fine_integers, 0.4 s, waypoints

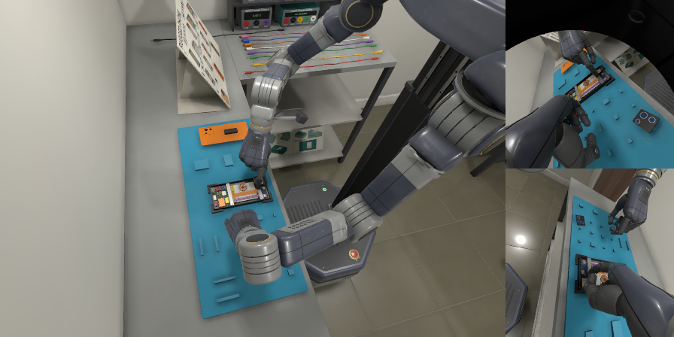R 382 -6 840, -9 -15 -98, 48 86 -18, 0, tips 33 78 94, 29 110 121, 5 40 64, -10 37 59, -22 38 55. L 467 204 846, 0 0 -100, 0 100 0, 4, tips 18 -33 107, 18 -61 108, 6 -43 74, -10 -40 66, -21 -39 59. Base. Camera 553 447 1518, -18 -55 -82, -97 24 5
38221,-645,84016,-7756,-29785,2677,0,3293,7774,9442,2903,10981,12127,530,4037,6390,-960,3742,5883,-2186,3761,5456,46699,20420,84554,57,-31394,25,447,1761,-3274,10661,1794,-6111,10782,591,-4330,7404,-960,-4016,6586,-2148,-3933,5939,0,0,0

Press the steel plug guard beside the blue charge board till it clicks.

38196,-730,82055,-7913,-29778,2832,0,3299,7775,9481,2858,11055,12139,501,3952,6380,-962,3747,5870,-2221,3744,5531,46725,20438,84504,165,-31396,19,521,1759,-3315,10690,1877,-6055,10779,577,-4344,7431,-961,-4016,6592,-2131,-3935,5949,16,21,9
